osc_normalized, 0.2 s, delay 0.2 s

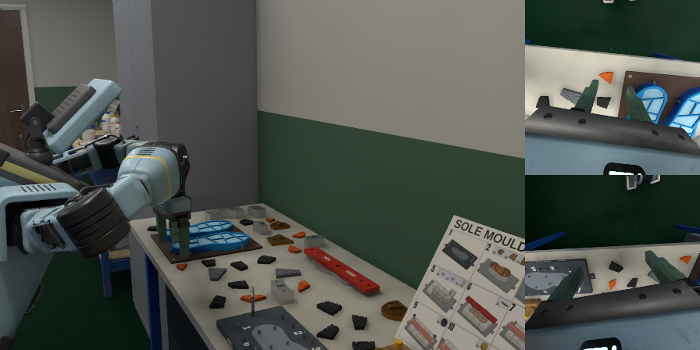R 338 -376 172, 0 1 -100, 0 100 1, 110. L 463 -108 95, 0 0 -100, 30 95 0, 49. Base. Camera -132 -1434 584, 55 81 -21, 82 -57 -1

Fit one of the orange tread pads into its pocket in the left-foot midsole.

[0.000, 0.000, 0.000, 0.000, 0.000, 0.000, -1.00, 0.002, -0.013, -0.032, 0.000, 0.000, 0.000, 0.11, 0.000, 0.000, 0.000]
